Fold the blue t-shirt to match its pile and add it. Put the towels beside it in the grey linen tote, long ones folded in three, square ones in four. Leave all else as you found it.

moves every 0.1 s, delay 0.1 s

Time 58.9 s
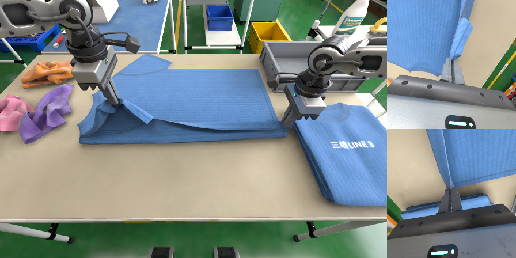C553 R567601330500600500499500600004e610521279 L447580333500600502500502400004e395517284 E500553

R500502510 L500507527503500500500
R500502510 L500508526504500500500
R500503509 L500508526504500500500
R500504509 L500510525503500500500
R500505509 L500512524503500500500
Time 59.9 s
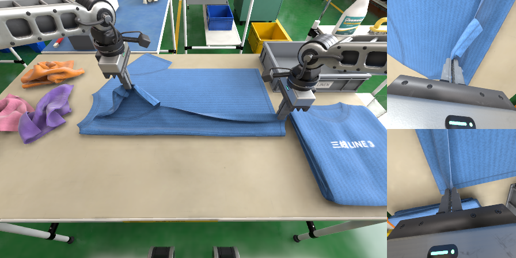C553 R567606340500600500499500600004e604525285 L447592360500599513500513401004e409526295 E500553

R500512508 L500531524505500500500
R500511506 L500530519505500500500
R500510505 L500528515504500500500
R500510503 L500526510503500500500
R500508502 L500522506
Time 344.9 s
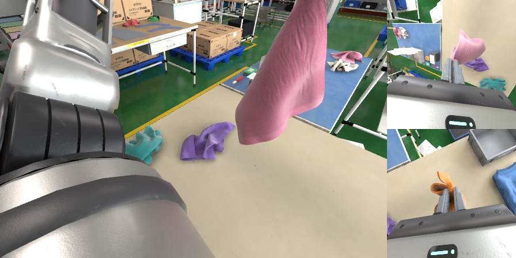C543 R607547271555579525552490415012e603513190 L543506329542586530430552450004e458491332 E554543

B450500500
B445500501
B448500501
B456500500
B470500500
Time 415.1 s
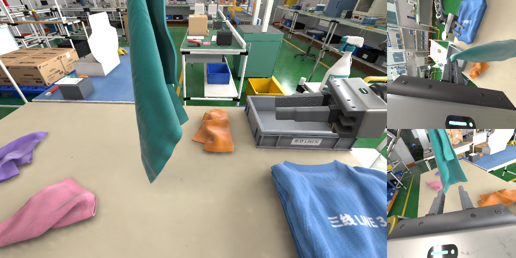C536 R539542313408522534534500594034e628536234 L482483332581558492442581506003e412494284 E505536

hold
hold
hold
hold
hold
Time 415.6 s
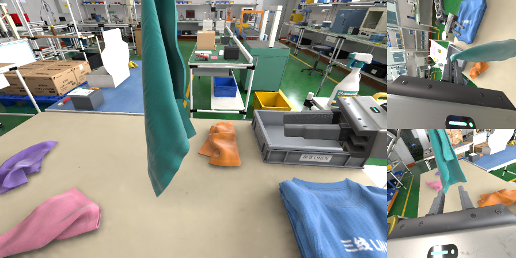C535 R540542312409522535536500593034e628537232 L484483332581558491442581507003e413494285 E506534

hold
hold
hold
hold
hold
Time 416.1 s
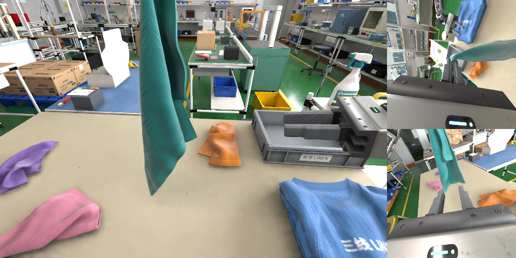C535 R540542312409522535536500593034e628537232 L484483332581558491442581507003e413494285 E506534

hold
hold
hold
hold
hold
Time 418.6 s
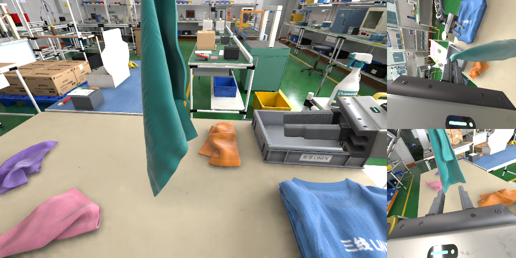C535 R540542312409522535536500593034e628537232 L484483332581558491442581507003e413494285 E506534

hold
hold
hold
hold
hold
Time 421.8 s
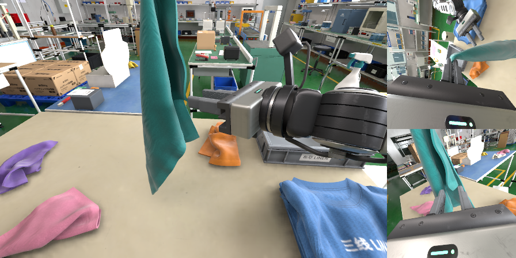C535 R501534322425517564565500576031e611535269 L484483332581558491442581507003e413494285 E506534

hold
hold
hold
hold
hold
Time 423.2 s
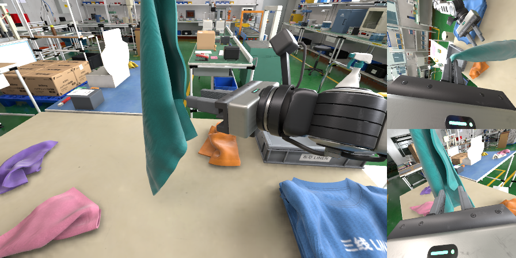C535 R498535324425517564565500576031e609535271 L484483332581558491442581507003e413494285 E506534

R488503513
R488503512e489499511
R489503511e489500510
R493501507e493500506
hold
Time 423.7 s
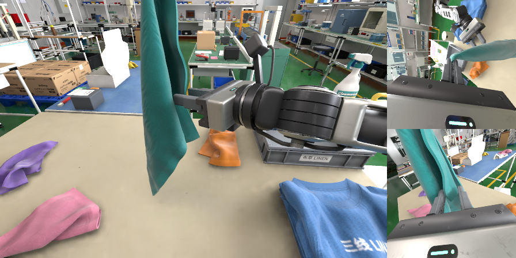C535 R493536329425517564565500576031e603536276 L484484332581558491442581507003e412494285 E506534

hold
hold
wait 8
R500500500500500500469
hold
hold
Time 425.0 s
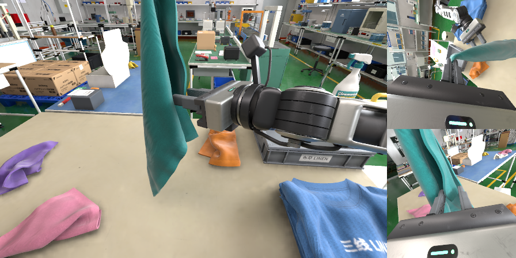C535 R493537330425517564565500576013e603536276 L484484332581558491442581507003e412494285 E506534

hold
hold
hold
hold
hold
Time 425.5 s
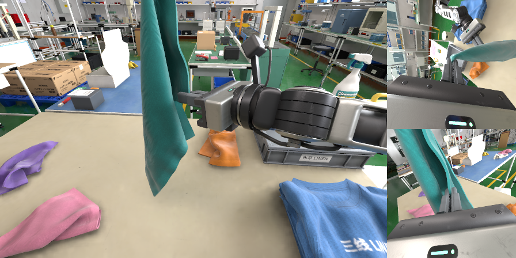C535 R493537329425517564565500576003e603536276 L484484332581558491442581507003e412494285 E506534

hold
hold
hold
hold
hold
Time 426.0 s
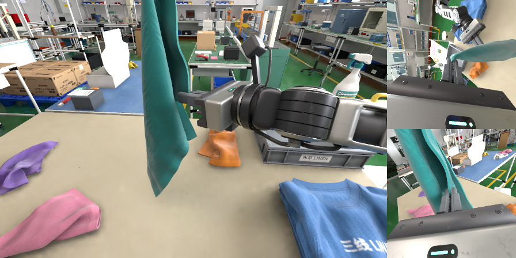C535 R493537330425517564565500576003e603536276 L484484332581558491442581507003e412494285 E506534

hold
hold
hold
R500499500 L500499500
R500493500e500494500 L500493500e501495500
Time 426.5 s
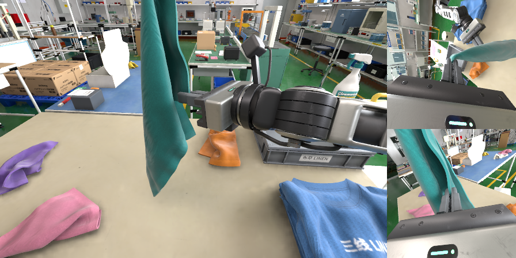C535 R493537329425517564565500576003e603536276 L484484332581558491442581507003e412494285 E506534

R500485500e500486500 L500485500e501486500
R500478500e500478500 L500478499e502479500
R500474500e500475500 L500474499e504476500
R500476500e500478500 L500476500e503478500
R500479500e500480500 L500479500e500479500
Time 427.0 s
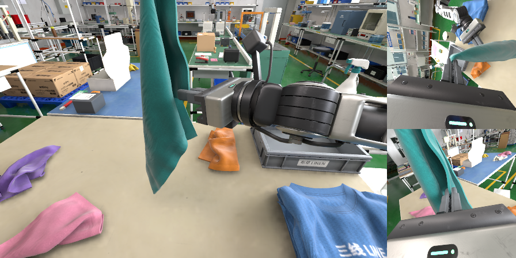C535 R493534330425517564565500576003e603534276 L484481332581558491442581507003e414492285 E506534

R500480500e500480500 L500479500e500479500
R500479500e500479500 L500479500e500479500
R500483500e500482500 L500484500e497482500
Re500490499 L500492500e495489500
R500499500
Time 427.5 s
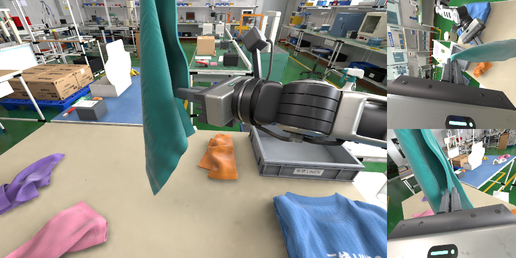C535 R493535330425517564565500576003e603535276 L484483332581558491442581507003e413494285 E506534

hold
hold
hold
hold
hold
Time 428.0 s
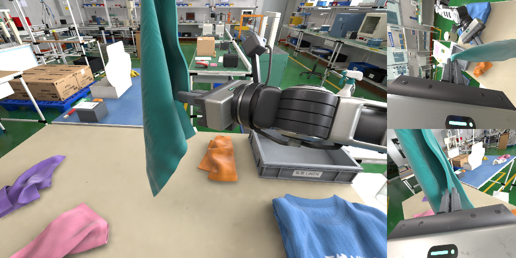C535 R493536330425517564565500576003e603536276 L484483332581558491442581507003e412494285 E506534

hold
hold
R506496500496498494500
R513493500492496488500
R517490500490495486500
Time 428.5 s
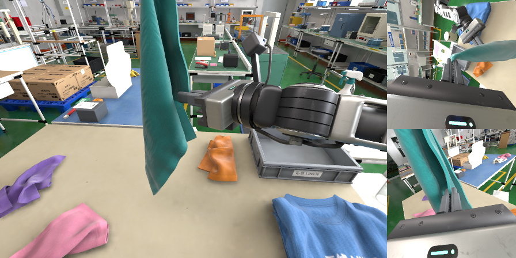C535 R495535330425523562564499577003e605526274 L484483332581558491442581507003e412494285 E506534

R517490499489495486500
R516489500489496487500
R515490499490495487500e496473492
R514491499490494486500
R514490498490494486500
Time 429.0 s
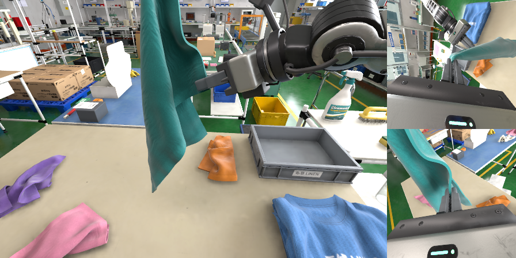C535 R503530330430552549557499582003e605507268 L484483332581558491442581507003e412494285 E506534

R514490498491494486500
R515490498494494485500
R514490499495495485500
R514489499495495485500
R514489500496494484500
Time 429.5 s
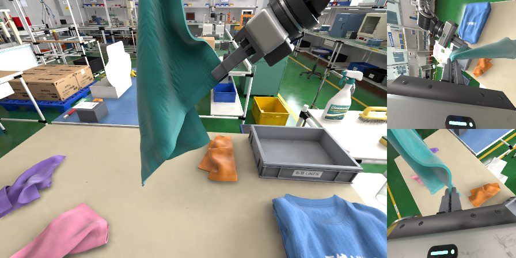C535 R511524329443574535548496588003e599501270 L484483332581558491442581507003e412494285 E506534

R514489500496494484500
R514489500496495485500
R514490499496495486500
R509494499497497491500
R503498500
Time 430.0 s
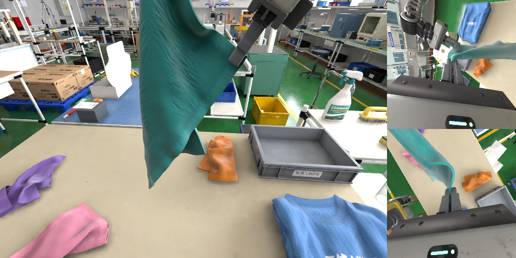C535 R519519329462589524537491592003e591495272 L484483332581558491442581507003e413494285 E506534

hold
hold
hold
hold
L500500500500500500514
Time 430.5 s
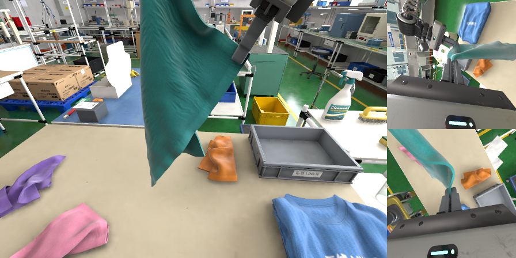C535 R519519329463590523537491592003e590495272 L484483332581558491442581507003e413494285 E506534

hold
hold
hold
L500500500500500500516
hold
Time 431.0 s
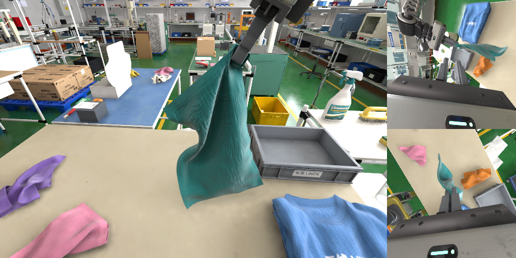C535 R519519329463590523537491592003e590495272 L484483332581558491442581507031e413494285 E506534

L499500500
L487498499e494497495
L473495498e489496491
L464493497
L465495497
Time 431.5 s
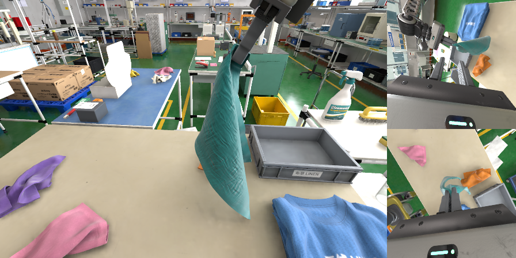C535 R519519329463590523537491592003e590495272 L476482331581558492442581507033e409494282 E506534

L478497498
L492499499
hold
hold
hold
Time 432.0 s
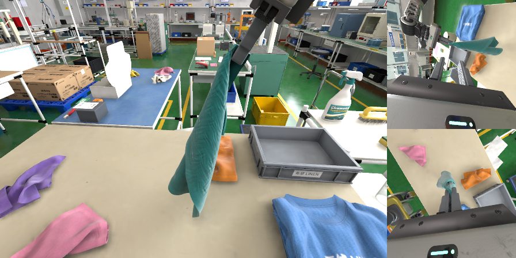C535 R519519329463590523537491592003e590495272 L469481330581558491442581507033e407494281 E506534

hold
hold
hold
hold
hold
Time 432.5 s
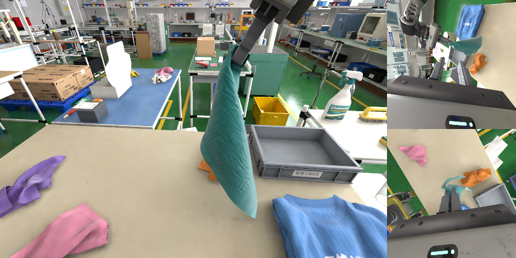C535 R519519329463590523537491592003e590495272 L469481330581558491442581507033e407494281 E506534

hold
hold
hold
hold
hold
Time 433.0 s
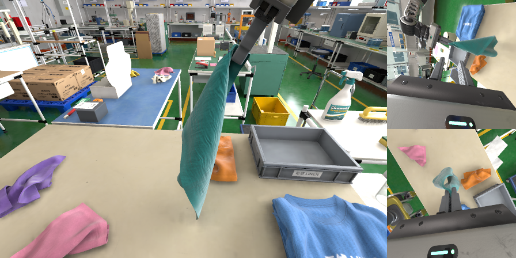C535 R519519329463590523537491592003e590495272 L469481330581558491442581507033e407494281 E506534

hold
hold
hold
hold
hold
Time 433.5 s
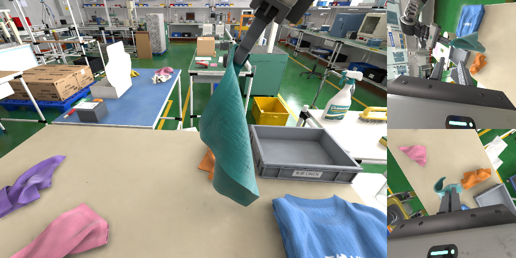C535 R519519329463590523537491592003e590495272 L469481330581558491442581507033e407494281 E506534

hold
L499499500500499500500
L498499501500498500500
L498498501501496501500
L497498502501495501500e496494492
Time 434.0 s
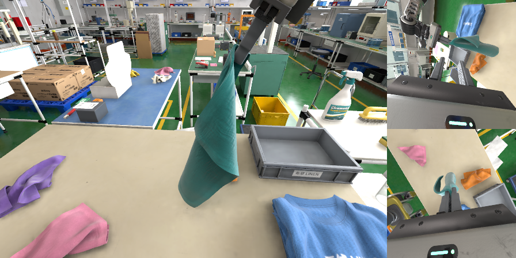C535 R519519329463590523537491592003e590495272 L468481331581558493442581506033e406493280 E506534

L495498502501494502500
L494498502501493502500
L492498502501491501500e491493487
L490497504500489501500e490492483
L487497504500488501500e490492483
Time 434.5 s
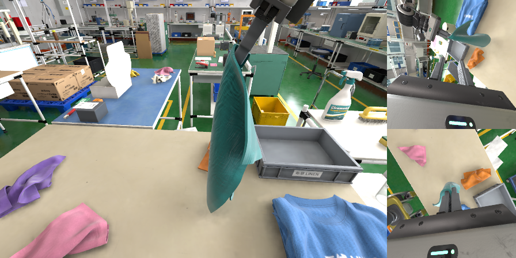C535 R519519329463590523537492592003e590495272 L465480332579561505439580499033e403490274 E506534

L485498504501488500500e488494481
L483499505501487499500e487495479
L480500506500485499500e487495478
L477501506499484498500e486496477
L475502506499484496500e485498475
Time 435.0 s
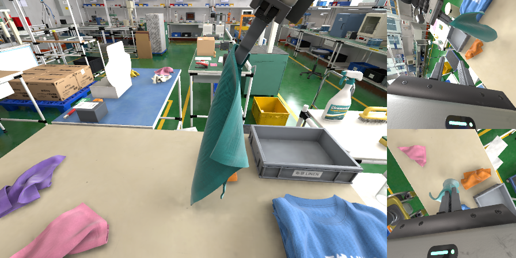C535 R519519329463590523537492592003e590495272 L456479335576560525442580484033e396487263 E506534

L472504506499484495500e485500474
L469506506499483494500e484503473
L468508505498483492500e483505473
L467510505497483491500e484507473
L466513505497483489500e484509474
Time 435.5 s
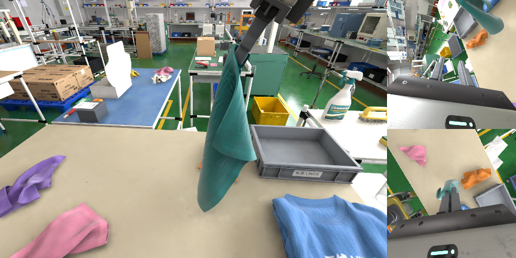C535 R519519329463590523537491592003e590495272 L440482338572552546460585466033e387489249 E506534

L467516504496484488500e484513474
L468519503496484486500e484515476
L470522503495485485500e485517477
L473525502495486484500e486519479
L478528502494487483500e487520481
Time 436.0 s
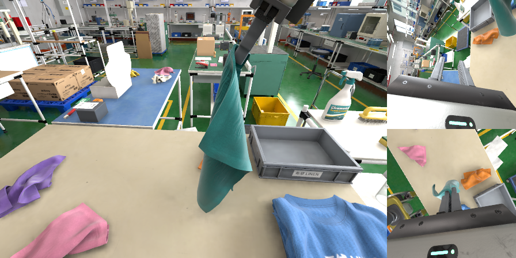C535 R519519329463590523537491592003e590495272 L423492340567539563494588453033e379497237 E506534

L483531503494488482500e488522484
L488532503493490481500e489523487
L493534502493491481500
L497537502491493481500
L501542501489496482500e491529499
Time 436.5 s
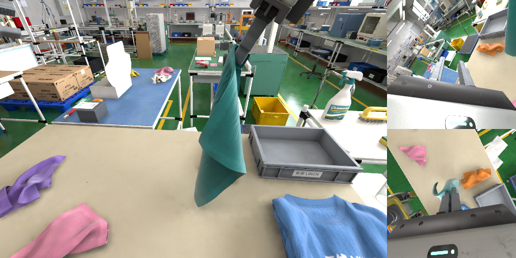C535 R519519329463590523537492592003e590495272 L416509341565524572533577445033e373510230 E506534

L505546501487500484500e492531505
L512546500486502485500e494529509
L519544500485504486500e495529511
L527541499486505488500e497526515
L531538498487506489500e498523516
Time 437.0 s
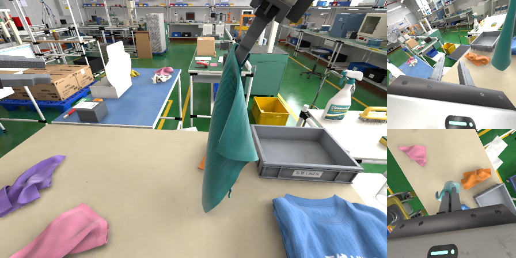C535 R519519329463590523537491592003e590495272 L422532341573521566551548429033e370526235 E506534

L534535496487507491500e499520516
L536530495488508492500e501518517
L537527493489508493500e502516518
L537524492489507495500e502514517
L535521491490507496500e503511518
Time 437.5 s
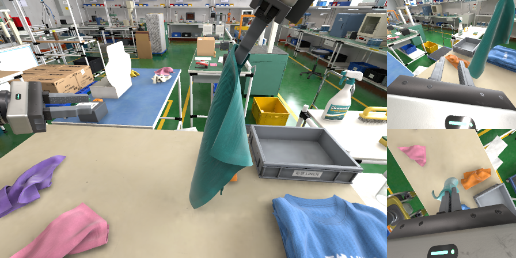C535 R519519329463590523537491592003e591495272 L441549338584522550546523414033e371535244 E506534

Re500499500 L533518491491508497500e504507517
L530517490492507498500e503504516
L527514490493506499500e504503515
L524513490493506499500e504504513
L521511491494506499500e503501512
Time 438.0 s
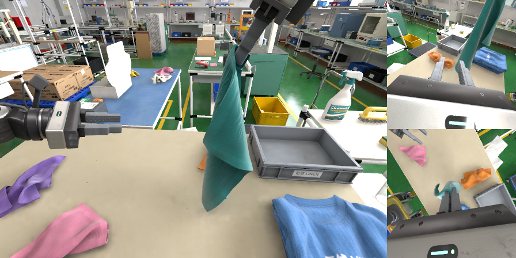C535 R519519329463590523537491592003e590495272 L458558334590524536535508407033e373538252 E506534

L517509492495504500500e503500509
L513506494497503500500
L510506495498503500500
L507504497498502500500
L504502498
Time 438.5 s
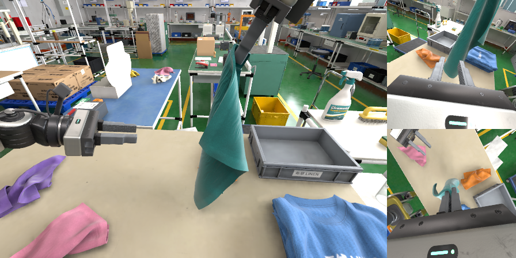C535 R519519329463590523537491592003e590495272 L465562330592526528528501404033e374539256 E506534

hold
hold
hold
hold
hold
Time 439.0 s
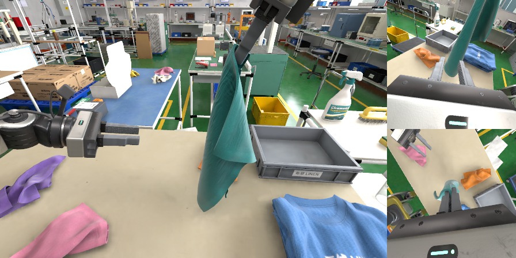C535 R519519329463590523537491592003e590495272 L466562330592526527528500404033e374539256 E506534

hold
hold
hold
hold
hold
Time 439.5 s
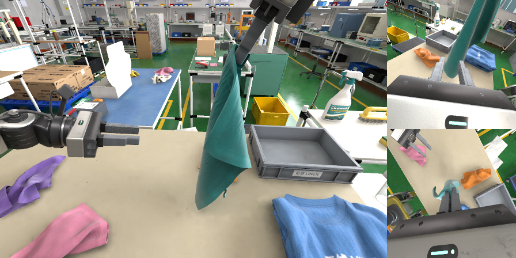C535 R519519329463590523537491592003e590495272 L466562330592526527528500404033e374539256 E506534

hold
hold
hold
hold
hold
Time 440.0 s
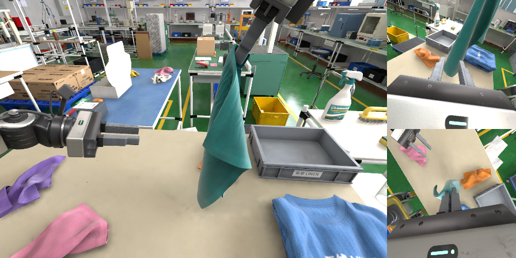C535 R519519329463590523537491592003e590495272 L466562330592526527528500404033e374539256 E506534

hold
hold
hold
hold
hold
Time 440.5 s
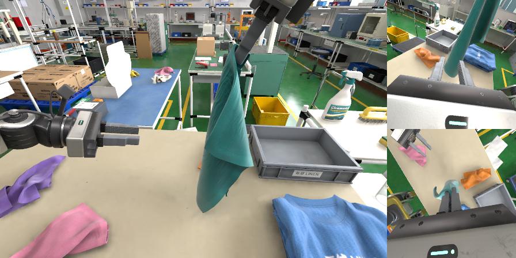C535 R519519329463590523537491592003e590495272 L466562330592526527528500404033e374539256 E506534

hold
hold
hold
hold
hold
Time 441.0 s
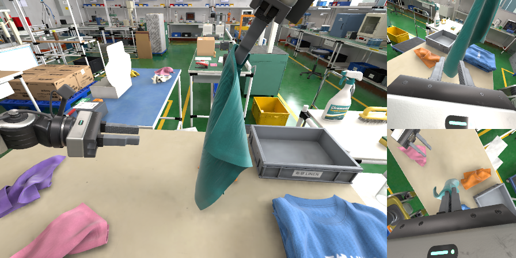C535 R519519329463590523537491592003e590495272 L466562330592526527528500404033e374539256 E506534

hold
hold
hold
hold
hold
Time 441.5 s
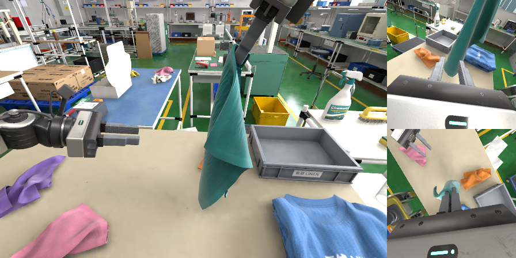C535 R519519329463590523537491592003e590495272 L466562330592526527528500404033e374539256 E506534

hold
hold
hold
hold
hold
